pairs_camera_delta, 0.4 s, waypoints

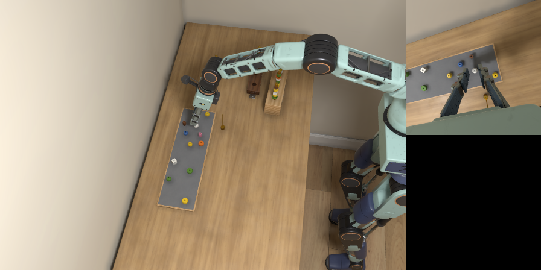R -28 -67 1739, -23 50 83, 20 -81 55, 27. Base. Camera 1468, -3 -56 -83

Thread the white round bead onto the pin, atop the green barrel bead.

position x=+1 y=+22 z=+31 rotation rx=-0.1 ry=+0.0 rz=+0.0
